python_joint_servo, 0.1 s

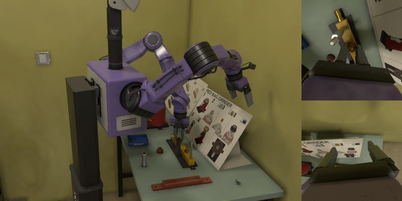R joints 152 39 34 106 96 63 27, 568 -230 333, 44 1 -90, 3 -100 0, 94. L joints 125 -8 35 107 119 37 112, 395 13 54, 0 0 -100, 73 -68 0, 27. Torso joints 841. Base. Camera -346 -1210 814, 40 84 -36, 91 -42 1
right.servo_j([2.651, 0.676, 0.588, 1.848, 1.672, 1.106, 0.470])
right.gripper.move(0.094)
left.servo_j([2.174, -0.141, 0.609, 1.862, 2.081, 0.642, 1.946])
left.gripper.move(0.027)
torso.move(0.841)
base.move(0.000, 0.000, 0.000)

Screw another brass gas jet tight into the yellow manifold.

right.servo_j([2.649, 0.674, 0.589, 1.847, 1.672, 1.106, 0.471])
left.servo_j([2.186, -0.164, 0.592, 1.859, 2.138, 0.619, 2.168])
